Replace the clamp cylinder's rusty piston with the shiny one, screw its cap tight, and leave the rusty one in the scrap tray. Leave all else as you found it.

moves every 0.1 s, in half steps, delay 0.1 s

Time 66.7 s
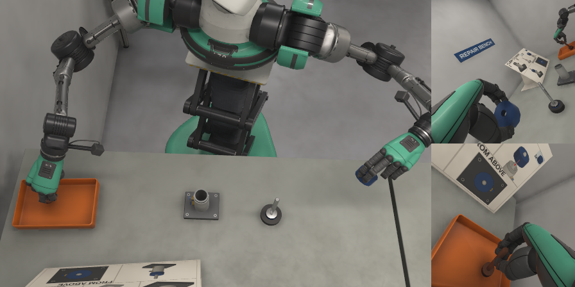C563 R390769350470595505480498402002t517537624i524556625m505553624r490543556l478542551e392746451 L592738353454582465565557549040t513482624i524426625m506426626r490457556l478458551e624754452

R528540495505500514500
R524542496505500514500t498511496i498490496
R521540496505502514500m501501501
R520538498505502514500
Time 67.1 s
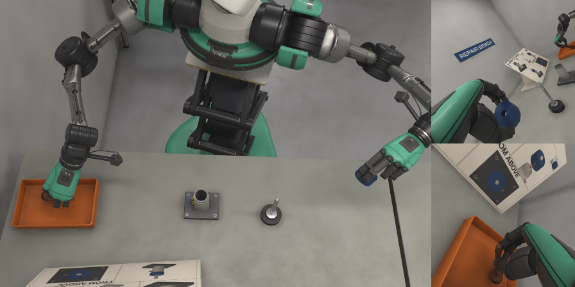C563 R396777349460591508479500402001t515537624i525557626m506550623r490543556l478542551e394748448 L591738353454582465565557550040t514482624i524426625m506426626r490457556l478458551e624754452

R518536496503500514500
R516534496503500511500t501510497m500504503
R513530496503500509500t502506498i499497499m500498499e507504493
R509528497
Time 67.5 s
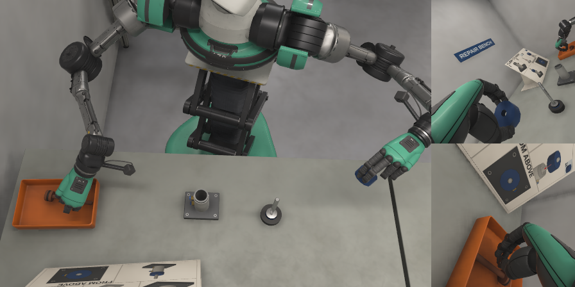C563 R399784349452587511479500402000t514543622i523550623m506553625r490543556l478542551e397751446 L591738353454582465565557549040t514482624i524426625m506426626r490457556l478458551e624754452

R506524500500500503500t501496502i500503502m500499500r500498510l501497509
R504518501t500498502i500499501m500499501
Rt500499502
Rt500502501i500498500
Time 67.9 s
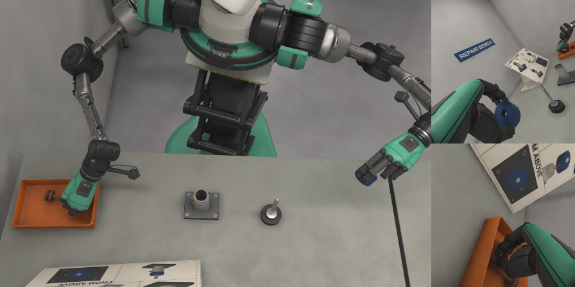C563 R400787349451586511479500402000t515541624i523551625m506552625r490540565l479539559e397752446 L591738353454582465565557549040t514482624i524426625m506426626r490457556l478458551e624754452

Rt500501500
Rt501503499i500498500m500498499l500500499 Lt507455483
Rt500498499i500503500m500503500
R500498500t500488500i501512500m500513500
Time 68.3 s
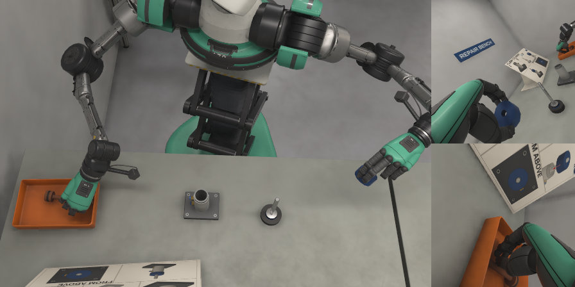C563 R400787349451586511479500402000t515541624i524551626m506552625r490541566l478539559e397752446 L591738353454582465565557549040t515482624i524426625m506427626r490457556l478458551e624754452

Rt500482500i501519501m500516500l501500500
Rt500482501i500517500m500516500
Rt500486500
Rt500491500
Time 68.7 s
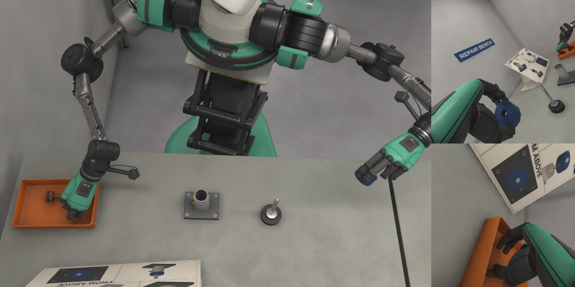C563 R400787349451586511479500402032t515523624i524570626m506570625r490541566l479539559e397752446 L591738353454582465565557550040t515482624i524426625m506427626r490457556l478458551e624754452

Rt500494500
hold
Rt500499500
R500494500
